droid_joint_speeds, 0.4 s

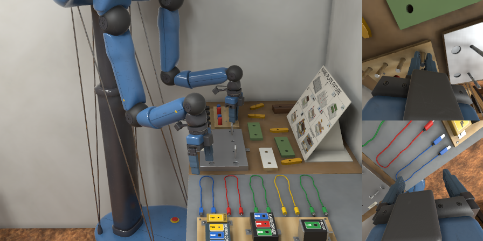R joints 16 8 112 0 -112 -14, 475 -329 138, 13 -4 -99, -4 -100 4, 94. L joints 3 -9 114 0 -105 -7, 375 231 46, 0 0 -100, -7 -100 0, 16. Torso joints 773. Base. Camera 1046 -1546 964, -42 79 -44, 89 46 -3

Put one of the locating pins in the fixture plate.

[0.00, 0.00, 0.00, 0.00, 0.00, 0.00, 0.00, 0.00, 0.01, 0.02, 0.00, -0.02, 0.00, 1.00, 0.000, 0.000, 0.000, 0.000]
